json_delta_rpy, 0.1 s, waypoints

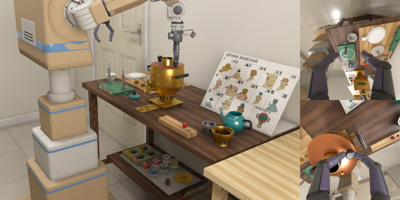R 467 -294 1020, 0 0 -100, -55 -83 0, 19, tips 0 -18 146, 0 18 147. L 428 339 1030, -2 -25 -97, 99 -12 1, 56, tips 0 37 146, 0 -36 147. Base. Camera -538 -1492 1392, 55 76 -34, 82 -58 1

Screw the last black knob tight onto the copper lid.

{"right": {"position": {"x": -0.3, "y": 0.4, "z": 0.1}, "rotation": {"roll": 0.0, "pitch": 0.1, "yaw": -16.6}, "grip": 0.04, "thumb": {"thumb_x": 0.0, "thumb_y": 12.5, "thumb_z": -4.8}, "index": {"index_x": 0.0, "index_y": -18.1, "index_z": -7.1}}, "left": {"position": {"x": 0.1, "y": -0.2, "z": -0.1}, "rotation": {"roll": 0.2, "pitch": 0.2, "yaw": -0.3}, "thumb": {"thumb_x": 0.0, "thumb_y": 0.2, "thumb_z": 0.0}, "index": {"index_x": 0.0, "index_y": 0.3, "index_z": 0.0}}}
